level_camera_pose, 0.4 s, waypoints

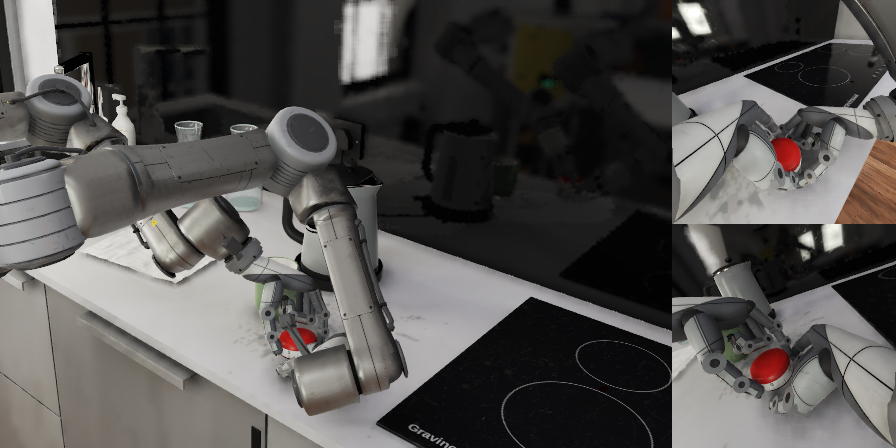R -25 640 968, -54 57 61, 75 0 66, 36, tips 13 15 134, 16 86 135, 7 48 68, -11 46 60. L -29 609 969, 19 88 -43, -92 0 -40, 35, tips 13 -16 134, 16 -86 135, 7 -49 68, -11 -46 60. Camera 661, 2 39 92, 100 -5 0
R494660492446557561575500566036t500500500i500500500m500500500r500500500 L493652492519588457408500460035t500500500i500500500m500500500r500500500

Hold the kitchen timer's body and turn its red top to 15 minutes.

R494660492445557561574500567021t501529494i504471494m500499500r500499501 L493652493518588456407500462020t502471494i503528494m500501500r500501501
